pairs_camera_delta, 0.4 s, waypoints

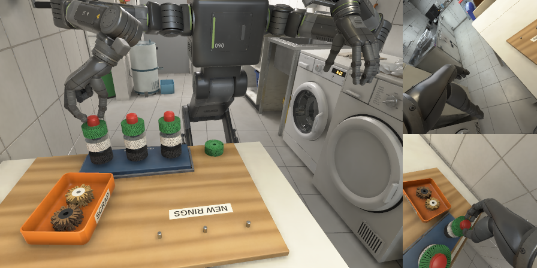R -273 -48 579, -2 87 49, -91 19 -37, 23, tips 14 27 125, 25 64 125, 6 65 125, -10 43 56, -22 42 51. L 370 -160 615, -1 87 50, -20 -49 85, 96, tips 15 12 123, 21 -106 124, 4 -106 125, -13 -107 122, -28 -104 102. Base. Camera 421, 1 -87 -49

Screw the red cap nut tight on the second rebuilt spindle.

R: position x=+1 y=-63 z=-36 rotation rx=+0.0 ry=+0.1 rz=+0.0 grip=+26 thumb thumb_x=+1 thumb_y=-14 thumb_z=+0 index index_x=-1 index_y=+16 index_z=+0 middle middle_x=+0 middle_y=+17 middle_z=+0 ring ring_x=+0 ring_y=-1 ring_z=+3 little little_x=+0 little_y=-1 little_z=+3 | L: position x=+0 y=+0 z=+0 rotation rx=-0.1 ry=+0.0 rz=+0.0 | base forward=+0 left=+0 turn_left=+0.0
